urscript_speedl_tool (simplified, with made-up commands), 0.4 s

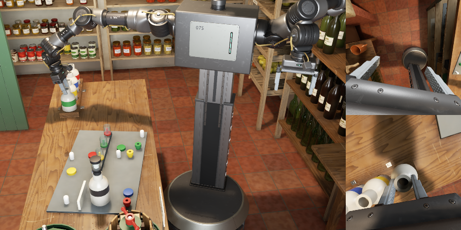R -574 1039 1798, 25 97 -2, -10 0 -100, 37. L 445 683 1206, 0 100 0, -97 0 24, 110. Base. Camera 1187, 0 55 83, 100 -1 0

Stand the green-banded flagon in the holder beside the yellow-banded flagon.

right: speedl(in_tool([-0.001, 0.001, 0.005, 0.00, 0.00, 0.00]), a=5)
right: rq_move(134)
left: speedl(in_tool([0.000, 0.000, 0.000, 0.00, 0.00, 0.00]), a=5)
left: rq_move(0)
set_base([0.000, 0.000, 0.000])
